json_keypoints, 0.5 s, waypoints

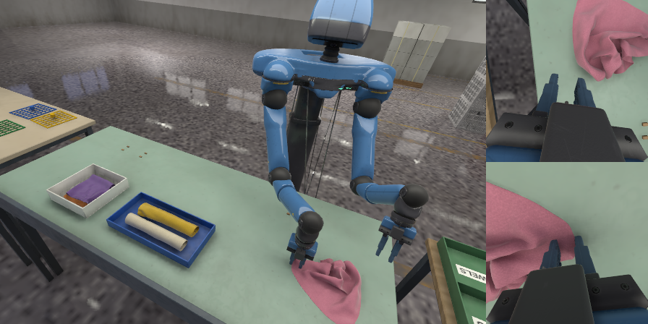R 624 -101 14, 1 0 -100, -37 -93 0, 25. L 651 172 139, 39 -21 -90, -60 -80 -8, 29. Base. Camera 1141 -347 824, -81 1 -58, -4 100 8
{"right": {"points": [623.6, -101.1, 133.7, 632.9, -80.0, 13.8, 616.0, -121.9, 13.6]}, "left": {"points": [604.1, 196.9, 247.1, 636.1, 152.9, 137.4, 665.2, 191.5, 141.1]}, "base": [0.0, 0.0, 0.000]}

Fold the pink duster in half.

{"right": {"points": [622.2, -106.5, 131.4, 627.7, -93.3, 11.5, 617.5, -118.6, 11.3]}, "left": {"points": [604.5, 196.7, 247.0, 636.5, 152.7, 137.3, 665.6, 191.4, 141.0]}, "base": [0.0, -0.2, 0.000]}
